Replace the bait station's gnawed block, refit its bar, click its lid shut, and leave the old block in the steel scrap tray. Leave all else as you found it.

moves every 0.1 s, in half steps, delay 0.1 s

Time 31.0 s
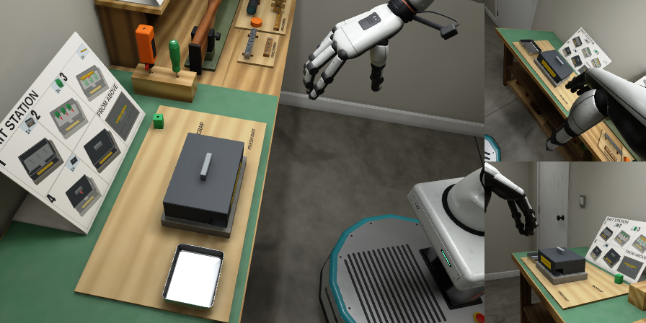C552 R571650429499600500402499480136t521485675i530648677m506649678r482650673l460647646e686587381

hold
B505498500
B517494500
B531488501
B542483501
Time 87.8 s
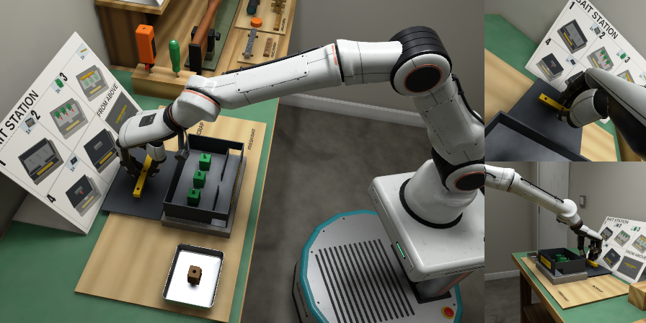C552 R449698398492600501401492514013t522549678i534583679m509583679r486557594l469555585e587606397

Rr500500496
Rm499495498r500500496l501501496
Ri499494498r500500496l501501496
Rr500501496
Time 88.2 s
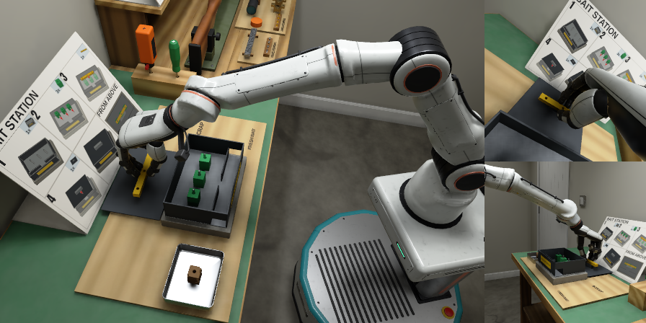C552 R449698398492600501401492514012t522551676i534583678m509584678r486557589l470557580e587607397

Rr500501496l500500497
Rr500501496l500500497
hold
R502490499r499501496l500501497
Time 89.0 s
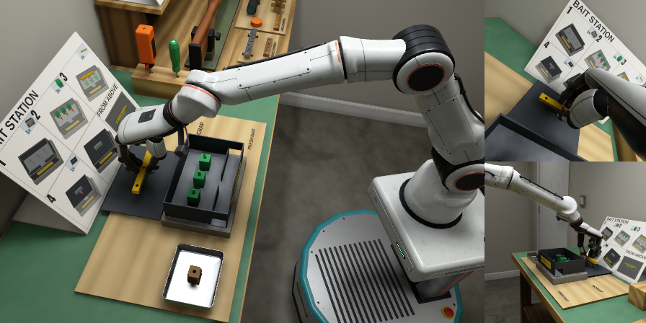C552 R450693398492600501401492514012t521550676i534583678m509584678r486559580l469558573e588605396

R562428490500502500500
R584450486
R598474484499502498500
R602494485
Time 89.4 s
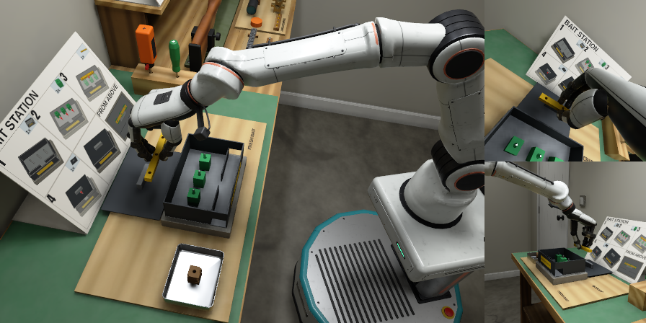C552 R459679397491600501402491515012t521550676i534583678m509584678r486560580l469559572e602596396

R601508485501502497500
R586516486501504496500
R558526489
R530524496
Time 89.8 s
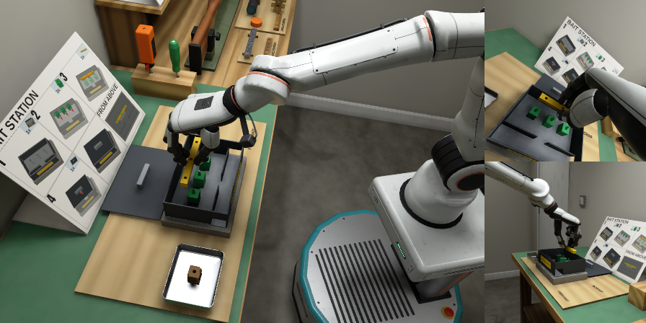C552 R482679393490600501402490517012t521550676i534583678m509584678r486560580l469559572e621589395

R513514500
R504504501499500498500
hold
R503498501
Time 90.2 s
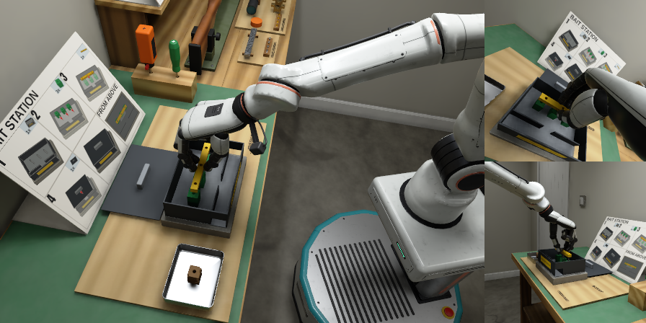C552 R486682392492600501402492517012t521550676i534583678m509584678r486560580l469559572e623588394

R501498502499500498500
R498502501501500496500
R496506499501502496500
R496508499501502496500
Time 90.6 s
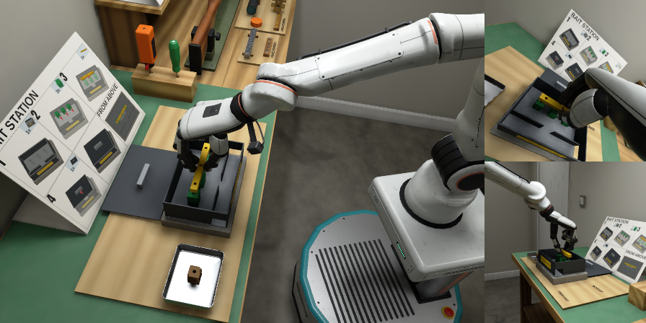C552 R486683392494600501402494518012t521550676i534583678m509584678r486560580l469559572e621588394

R498510501
R500512500
R502512499
R502510499
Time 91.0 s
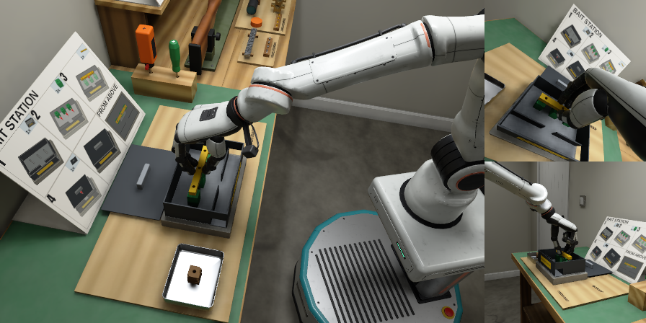C552 R485686392496600502402496518012t521550676i534583678m509584678r486560580l469559572e619589394

R503512501
R503512501
R503508501
hold
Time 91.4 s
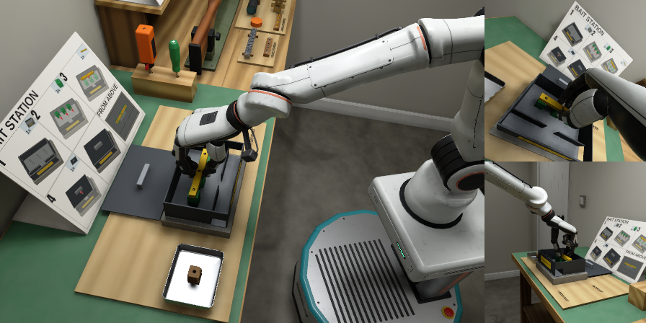C552 R485688392496600502402496518012t521550676i534583678m509584678r486560580l469559572e618589394

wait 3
Rt501508498i499495499m500496499
Rt500503499i500498499m500498499
Rt500499500i500501500m500501500
R502500499t500499500
Rt500498500i500502500m500502500
Rt500498500i500502500m500502500
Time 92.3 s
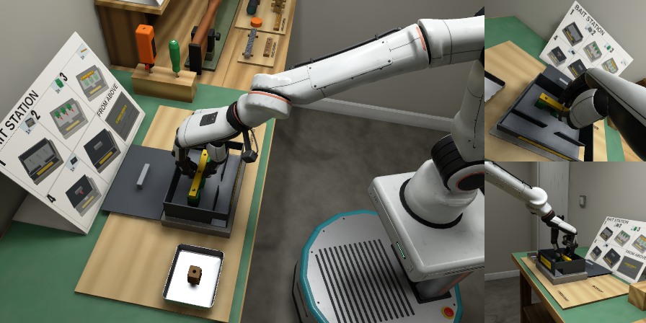C552 R485689392496600501402495518015t521549677i534584678m509585678r486560580l469559572e618589394

R503498501t500496500i500504500m500504500
Rm500503500r500498503l500499502
Rr500497509l500499505
Rt500499500i500501500r500498508l501498504
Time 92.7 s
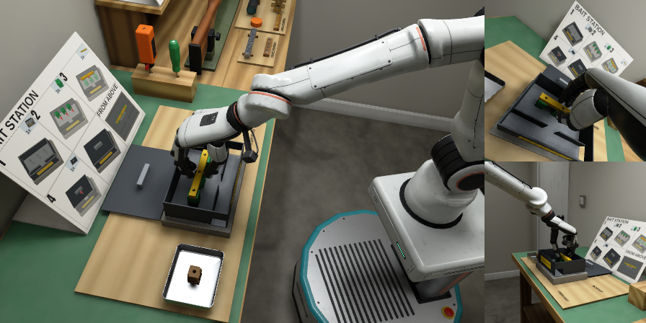C552 R485689392496600502402495518023t521545677i534588678m509589678r486559582l469559574e618589394

Rl501498507
Rr500500503l501499505
Rr500500503
Rr500500503l500500502
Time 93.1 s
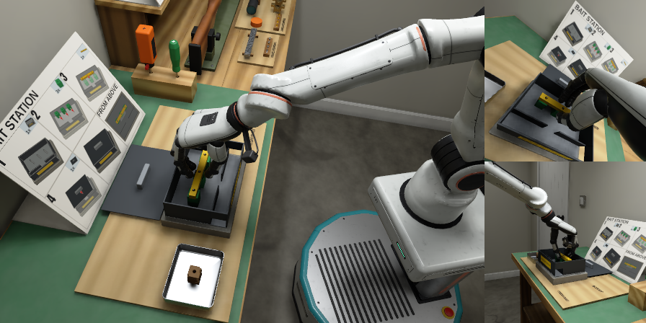C552 R485689392496600502402496518023t521544677i534589678m509589678r486557589l469556581e618589394

Rr500500503l500500502
R503496501r500500503
R503482501l501499501
R498464501l501499501
R482452504
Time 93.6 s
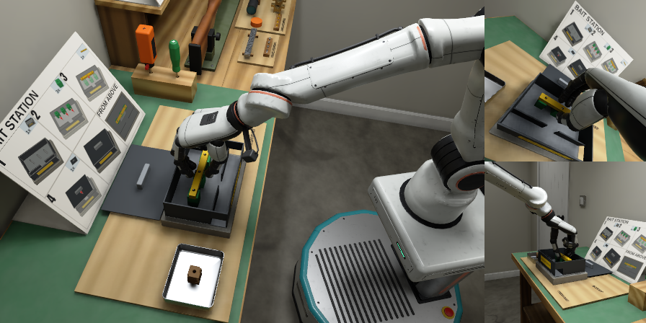C552 R485688392496600502402496518023t521544677i534589678m509589678r486557594l469556584e618589394

R465450508
R433462514
R406476517498498501500t500497500i500502500m500502500
R394500519i500503500m500503500
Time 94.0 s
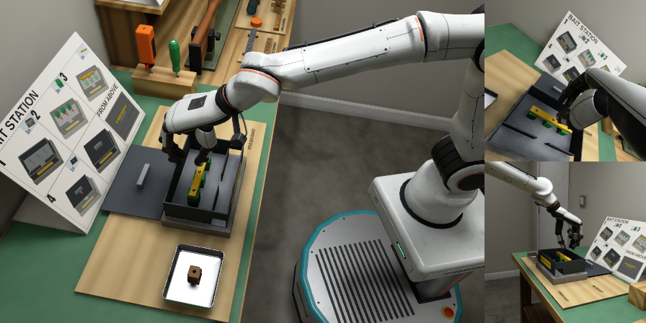C552 R476678394496600502402495518023t521544677i534589678m509589678r486557594l470556584e613591394

R395516521499498503500t500497500
R413540517
R435562513
R463564508
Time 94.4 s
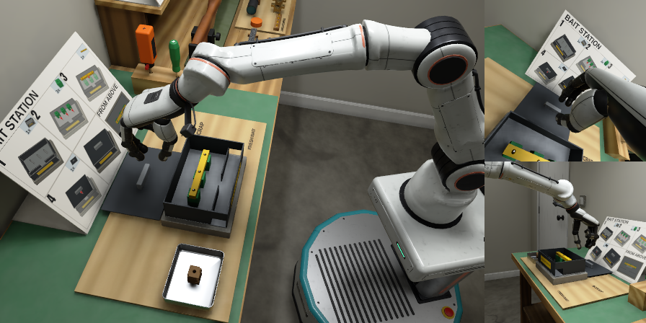C552 R455681397497600500401497517030t521541677i534592678m509592678r486557594l470556584e592602396

R485552505
R498528501
hold
R502498499501498504500
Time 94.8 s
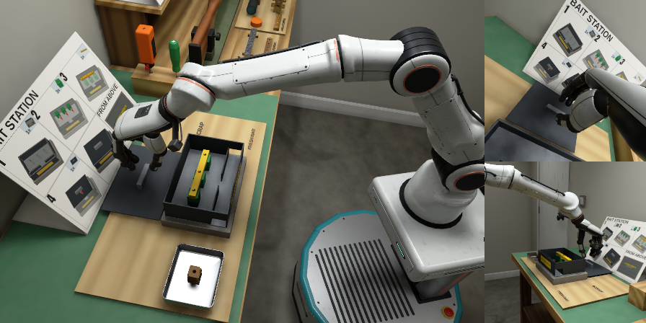C552 R449692398496600500402496517030t521541677i534592678m509592678r486557594l470556584e586607396

hold
R502500499500500500500
R502500499
hold
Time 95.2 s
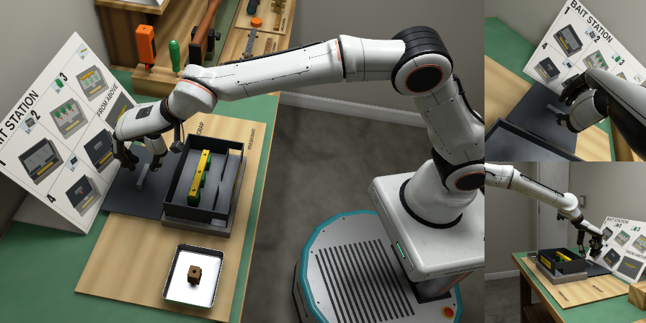C552 R449692398495600501401495516030t521541677i534592678m509592678r486557594l470556584e587606396

hold
hold
R503512501
R503528501
R503536501
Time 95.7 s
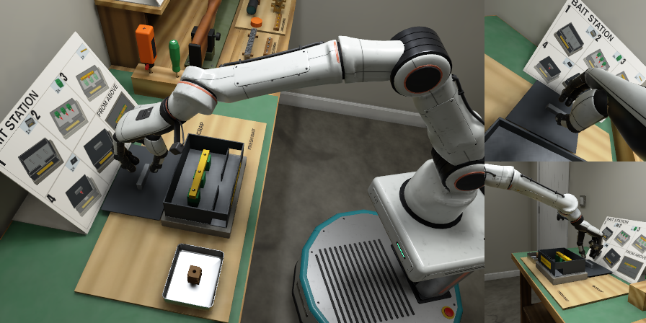C552 R449694398495600501401495516030t521541677i534592678m509592678r486557594l470556584e587607396

R502534499
R502528499
R502524499
R503514501
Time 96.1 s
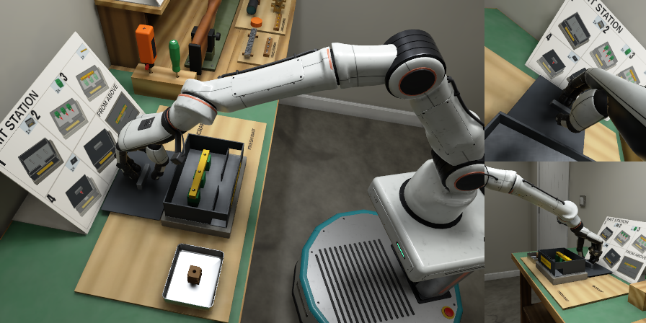C552 R449701398495600501401495516030t521541677i534592678m509592678r486557594l470556584e585608396

R503504501
hold
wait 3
R500496500
hold
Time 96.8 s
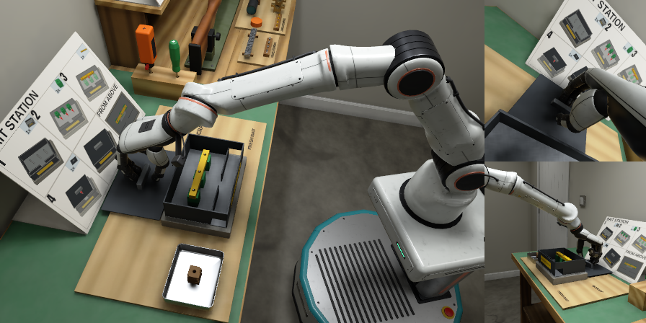C552 R449703398495600501401495516030t521541677i534592678m509592678r486557594l470556584e584608396

hold
hold
Rt500506500i500495500m500495500
hold
Ri500495500m500495500
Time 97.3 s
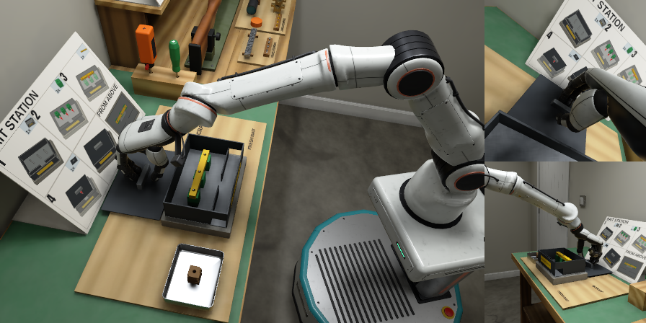C552 R449703398495600501401495516024t521544677i534589678m509589678r486557594l470556584e584609396

Rt500504500i500494500m500499500
Rt500504500i500499500
Rt500504500i500501500
Rt500504500
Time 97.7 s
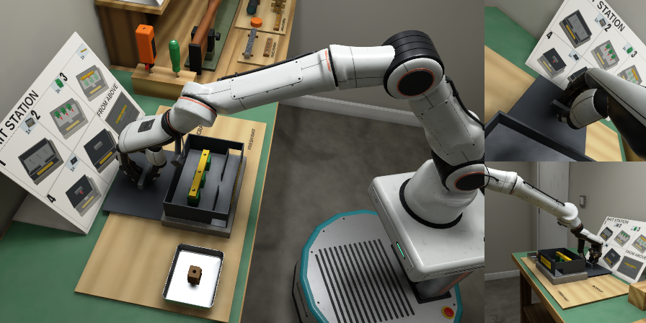C552 R449703398495600501401495516016t521549677i534586678m509587678r486557594l470556584e584609396

Rt500504500
Rt500504500
Rt500502500
Rt501507497i499495498m500496498r500500498l500500499
Rt502518493i498489496m500490496r500500496l500501497
Rt503530487i497484494m499485493r500500496l501501496
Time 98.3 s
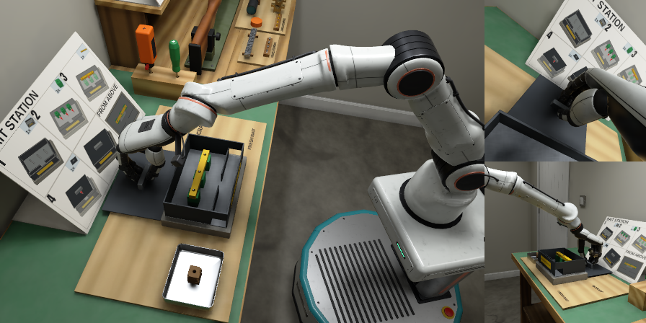C552 R449703398495600501401495516013t521553677i534587678m509587678r486557594l470556584e584609396

Rt504531487i497483495m499485494r500500496l501501496
Rr500500496l501501497
Rm499486494r500500496l500501497
Rr500501496l500501497
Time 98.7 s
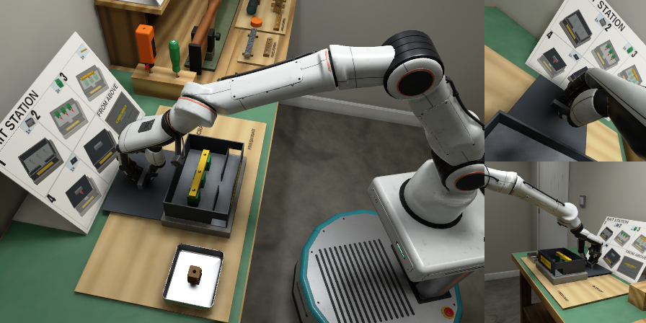C552 R449703398495600501401495516008t521555676i533584678m509584677r486557588l470557579e584609396

Rr500501496l500501497
hold
R502486499r499501496l500501497
R502468499
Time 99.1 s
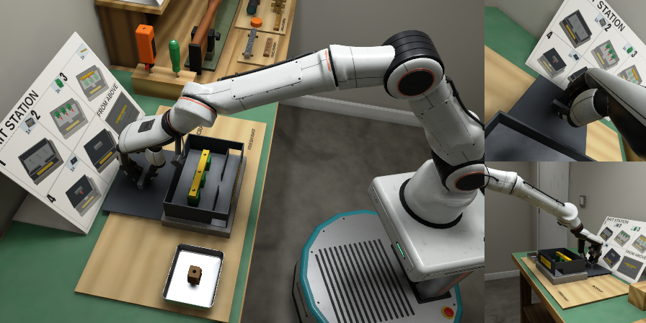C552 R449703398495600501401495516008t521555676i533584678m508584677r486558583l470558575e584609396

R504442501
R506414500t504531487r500502498l500500499
R508394499
R514388497
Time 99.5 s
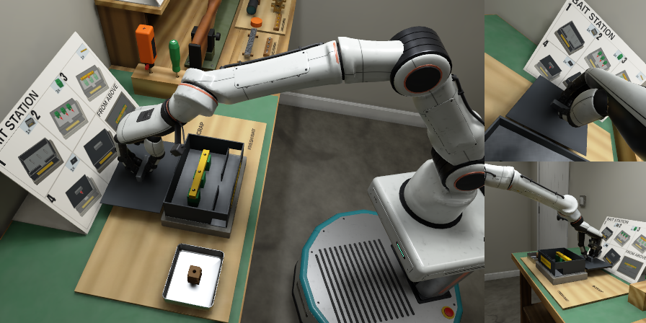C552 R449692398495600501401495516008t521555676i533584678m508584677r486559580l469559573e587606396

R528402495
R542422492
R560450490
R578478488
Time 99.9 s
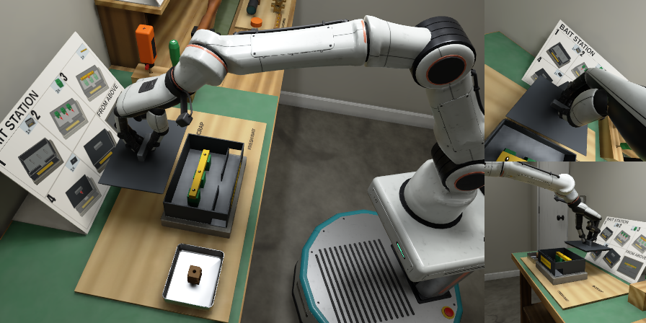C552 R455671397494600501402494516008t521555676i533584678m508584677r486560579l469559572e595600396

R594494485
R606500483
R606504481499502498500
R597512482
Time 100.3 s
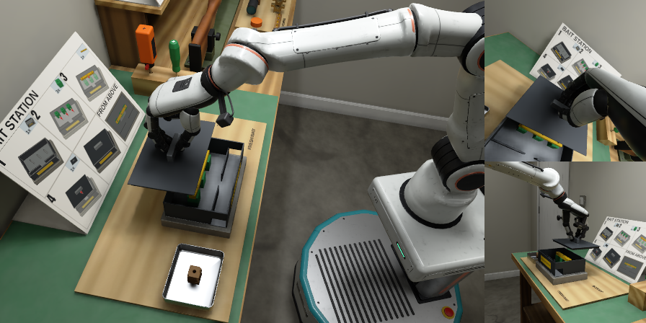C552 R474668394494600501402494516008t521555676i533584678m508585677r486560579l469559572e614591395

R572524488
R540536495
R516532499
R506516500
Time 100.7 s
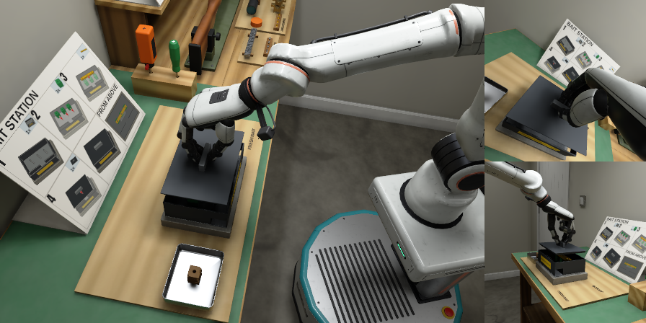C552 R490673391493600501402493517008t521555676i533584678m508585677r486560579l469559572e628587395

hold
hold
hold
R500508500499500503500
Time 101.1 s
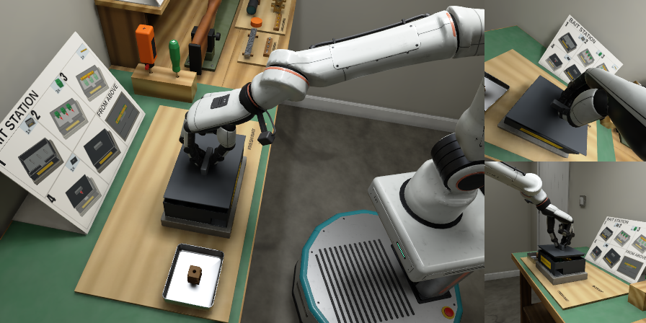C552 R490676391495600501402495517008t521555676i533584678m508585677r486560579l469559572e627587395

R500516500497500505500
R503518501
R503512501
R503512501t503530487i498484493r499501500
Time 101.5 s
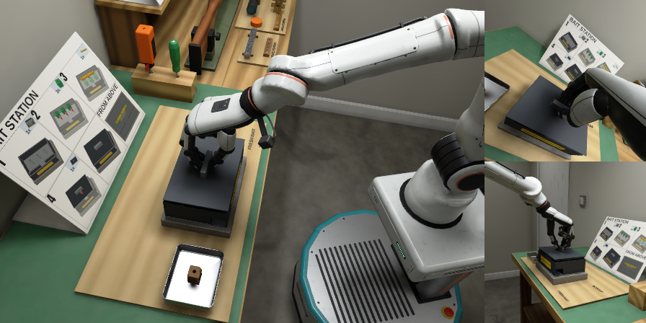C552 R490678391493600500402493517008t521555676i533584678m508585677r486560579l469559572e627587395

R503512501
hold
R502500499
hold
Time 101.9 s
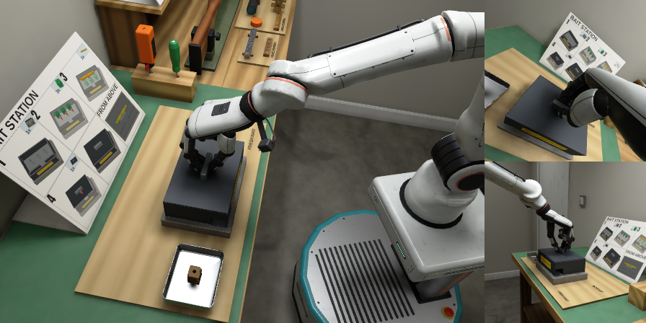C552 R490681391493600499402493517008t521555676i534584677m508584677r485561580l469559572e626587395

hold
R503508501
R503514501
R503522501
R502528499500500500500
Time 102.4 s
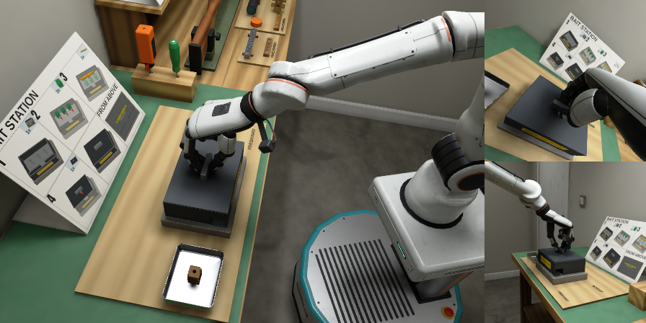C552 R490681391492600500402492517008t521555676i534584677m508584677r485561580l469559572e626587395

Rt504531487i497485495
R502524499
R503516501
R503506501
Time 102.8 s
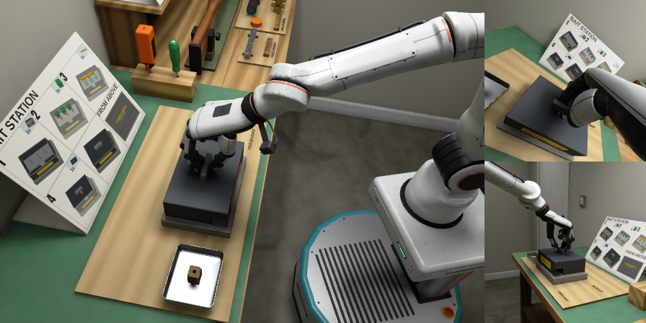C552 R490681391491600500402491517008t521556675i534584677m508585677r485561580l469559572e626587395

R502498499
R500490500
R500488500
hold
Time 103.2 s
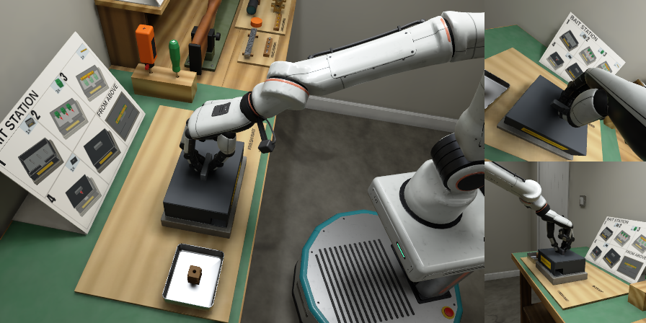C552 R490681391493600500402493517008t521556675i534584678m508585677r485561580l469559572e627587395

hold
R503492501
R503496501t503523491i498488496m500489495
R502498499t501508498i499496499m500496499
Rt500499500i500501500m500501500
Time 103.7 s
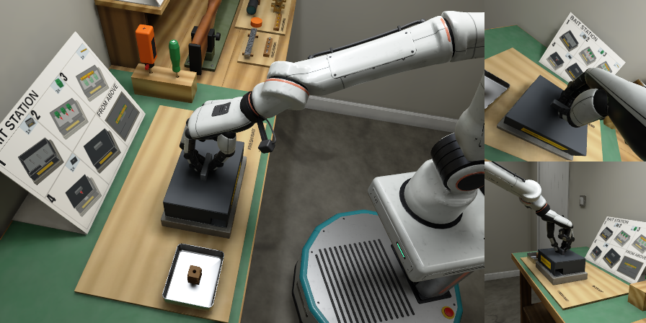C552 R490681391492600500402492517009t521555676i533585678m509585677r485561580l469559572e627587395

Rt500499500i500501500
Rt500499500i500502500m500502500
Rt500499500i500502500m500502500
Rt500493500i500505500m500506500r500499502l500499502
Rt501487500i500508500m500508500r500498506l500500504
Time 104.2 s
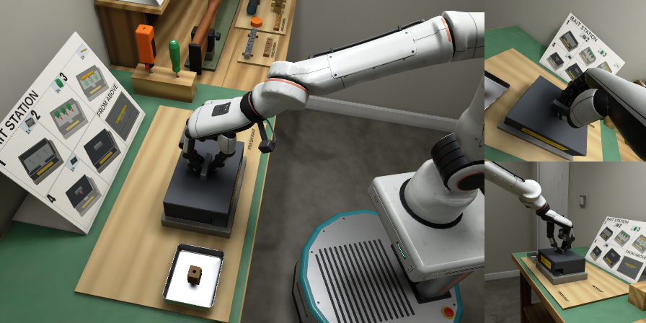C552 R490681391492600500402492517015t521552676i533588678m509588678r485561580l469559573e627587395

Ri500505500m500506500r500498505l500499505
Rm500502500r500498509l502496506
R503496501l502497506
R503482501r500499507l501499505
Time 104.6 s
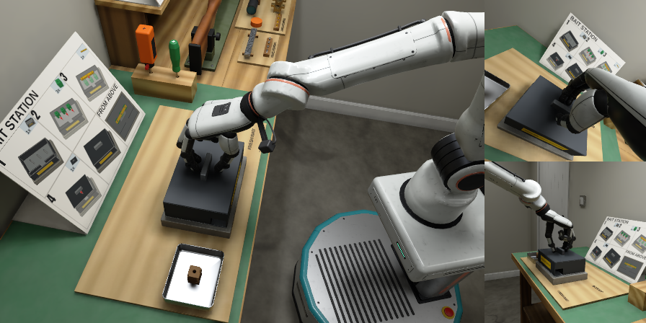C552 R490681391492600500402492517033t521540676i533594678m509595678r486557589l469556580e627587395

R501464502r500500503l501500503
R503440501r500500502l501500502
R510424499
R524412496l500500501
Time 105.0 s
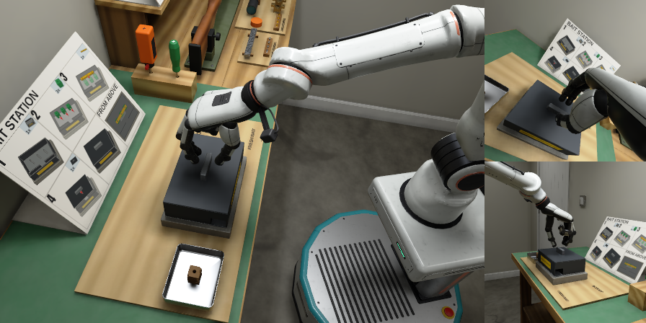C552 R490671391492600500402492517033t521539676i533594678m509594678r486557593l470555584e629587395

R538414494t500496500i500504500m500503500
R550424492t500490500i500509500m500509500
R556436490t500487500i500513500m500512500
R548452492i500509500
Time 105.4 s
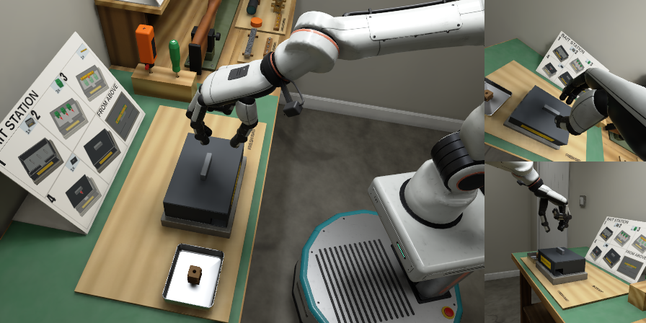C552 R499654390491600500402491517047t521533676i533600678m509601678r486557594l470555585e639586395

R532468495
R516486499
hold
hold
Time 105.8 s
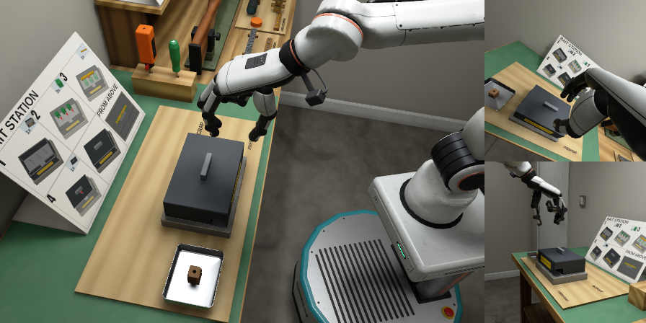C552 R505648389491600500402492517060t521526676i534607678m509607678r486557594l470555585e647586395

hold
hold
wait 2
R500502500
hold
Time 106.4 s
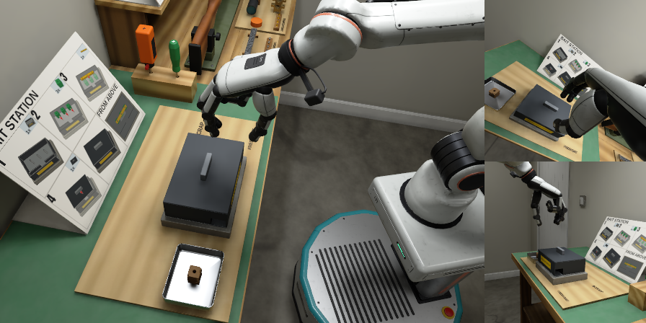C552 R505648389492600500402492517060t521526676i534607678m509607678r486557594l470555585e646586395

hold
R503498501
hold
hold
hold
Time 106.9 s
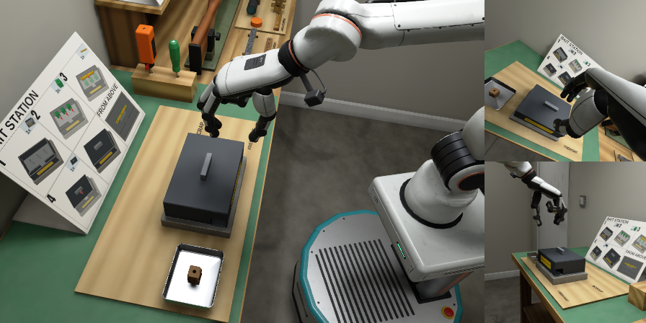C552 R505649389492600500402492517060t521526676i534607678m509607678r486557594l470555585e646586395

hold
hold
hold
hold
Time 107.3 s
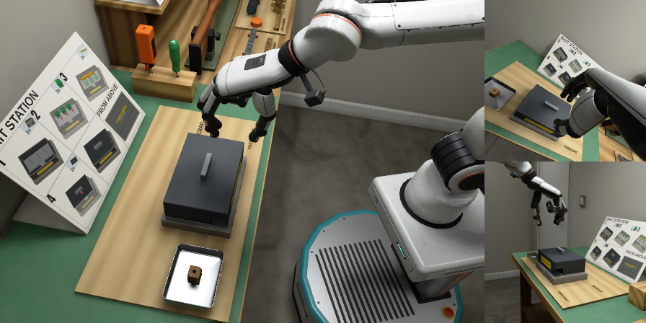C552 R505649389492600500402492517060t521526676i534607678m509607678r486557594l470555585e646586395

hold
hold
hold
hold
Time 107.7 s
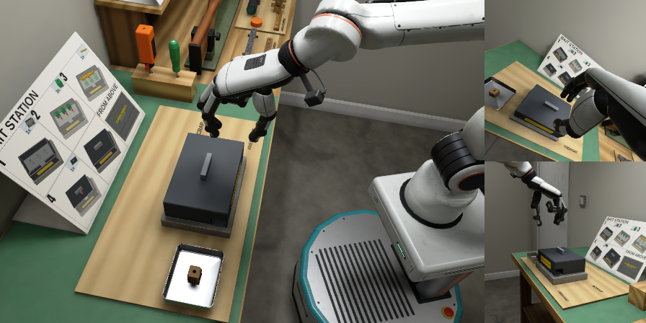C552 R505649389492600500402492517060t521526676i534607678m509607678r486557594l470555585e646586395

done
